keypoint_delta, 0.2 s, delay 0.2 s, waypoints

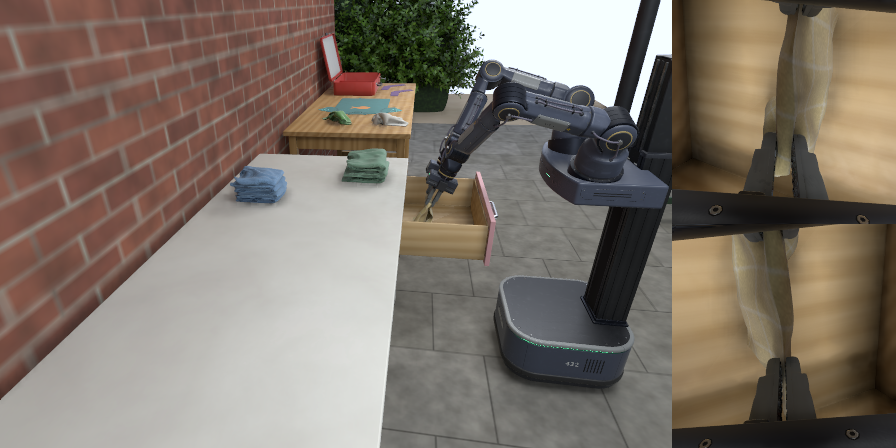R 368 712 1661, -38 92 4, -91 -38 15, 4. L 349 713 1553, -38 92 8, 91 39 -15, 12. Base. Camera 1457, -1 46 89, 100 3 0

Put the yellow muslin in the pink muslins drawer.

R511513498508501499516507498 L512514498505500499515507497 B500499500
